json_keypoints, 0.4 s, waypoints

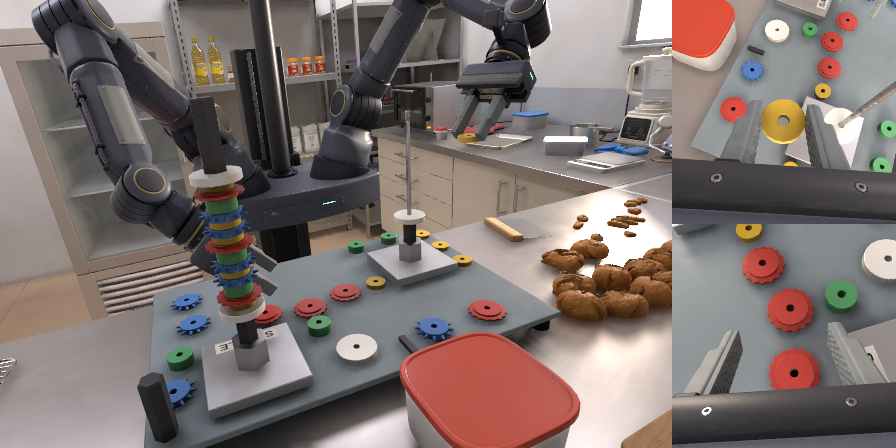R 502 -169 907, 16 69 -70, 97 -23 0, 70. L 550 184 1095, 21 -67 -71, -95 -30 0, 34. Base. Camera 1092 -259 1213, -88 32 -36, 37 92 -8
{"right": {"points": [482.8, -252.0, 991.7, 458.2, -158.9, 907.3, 545.4, -179.2, 906.9]}, "left": {"points": [523.9, 264.4, 1180.4, 523.8, 175.6, 1095.3, 575.4, 191.8, 1095.5]}, "base": [0.0, 0.0, 0.000]}

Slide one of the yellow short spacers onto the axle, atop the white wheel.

{"right": {"points": [480.4, -269.0, 964.0, 459.5, -175.5, 879.0, 545.9, -199.1, 878.9]}, "left": {"points": [455.6, 215.5, 1244.9, 462.3, 128.0, 1159.9, 505.3, 143.4, 1159.7]}}
